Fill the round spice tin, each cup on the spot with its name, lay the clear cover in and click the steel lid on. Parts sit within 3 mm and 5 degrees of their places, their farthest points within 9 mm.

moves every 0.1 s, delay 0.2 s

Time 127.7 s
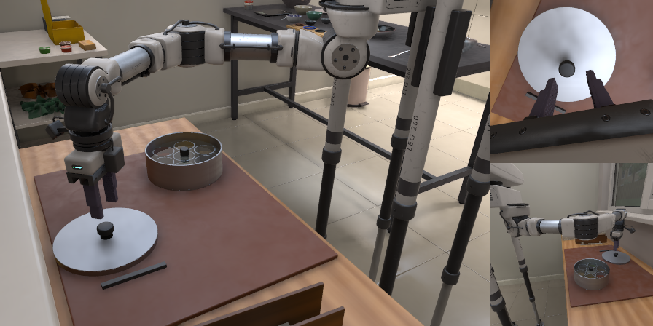C529 R435617414501600500521499598045e466561498

hold
hold
R499506500
R499513500
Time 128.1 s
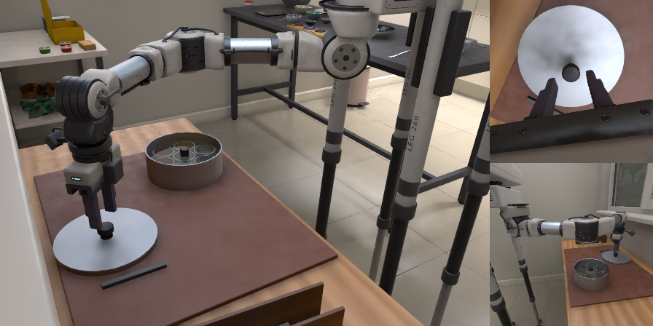C529 R435620413500600500521500598045e466563498

R499518500
R500519500
R500516500
R500511500
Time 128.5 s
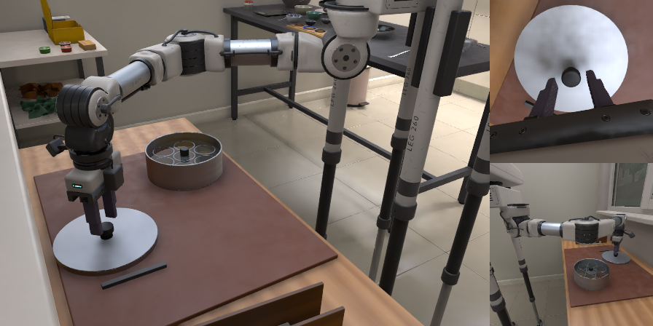C529 R434624413500600500521500598045e466565498

R500505500
hold
R500500500
R500500500500500500460
